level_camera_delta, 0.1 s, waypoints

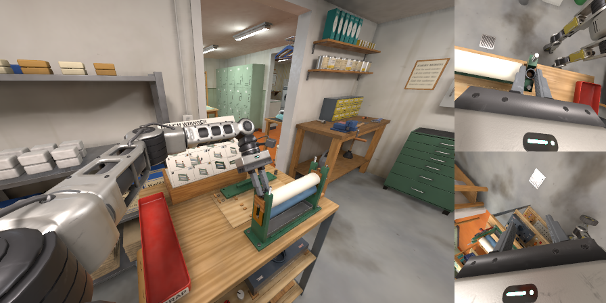R 451 206 -62, 29 88 38, -9 42 -90, 61. L 115 315 388, 30 82 -50, -86 0 -51, 20. Base. Head 37 25. Camera 535, 0 42 91, 100 0 0

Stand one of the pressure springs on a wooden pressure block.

R500500500501500501500 L500502500501500500513 B500500500 E499500
